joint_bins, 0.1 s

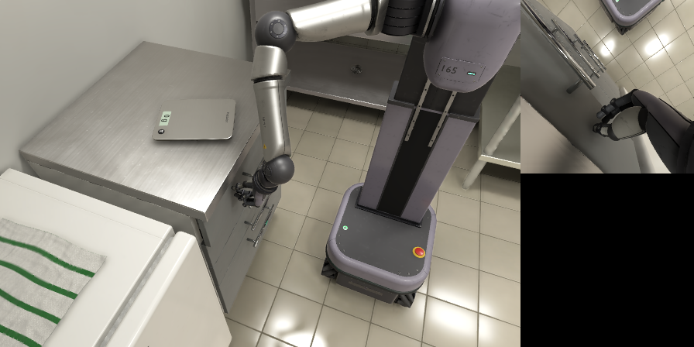R joints 91 58 41 91 -120 -62 -40, 405 -432 44, 3 -92 -38, -1 38 -92, 8, tips 12 27 105, 20 47 106, 5 47 105, -8 34 56. Torso joints 795. Camera 899 -112 810, -57 -29 -77, -40 91 -4

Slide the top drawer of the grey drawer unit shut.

127 129 129 126 127 128 126 23 128 129 129 128 128 128 128 128 128 128 128 128 128
